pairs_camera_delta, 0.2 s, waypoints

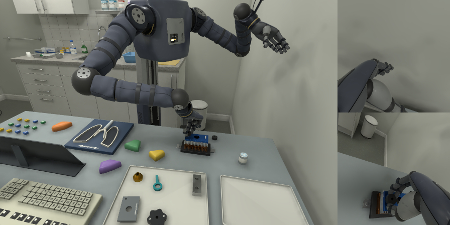R 85 85 803, 0 89 46, 60 -36 71, 18, tips 13 30 124, 24 63 125, 6 63 125, -10 43 56, -22 42 51. L 462 -283 790, 13 93 -34, -95 2 -32, 96, tips 15 12 123, 21 -106 124, 4 -106 125, -13 -107 122, -28 -104 102. Base. Camera 535, 0 -89 -46

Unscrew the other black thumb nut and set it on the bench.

R: position x=+0 y=+0 z=+0 rotation rx=+0.5 ry=-22.7 rz=-11.7 grip=-15 thumb thumb_x=+3 thumb_y=+13 thumb_z=-3 index index_x=-1 index_y=-7 index_z=-2 middle middle_x=+0 middle_y=-6 middle_z=-3 ring ring_x=+0 ring_y=+0 ring_z=+0 little little_x=+0 little_y=+0 little_z=+0 | L: position x=+0 y=+0 z=+0 | base forward=+0 left=+0 turn_left=+0.0
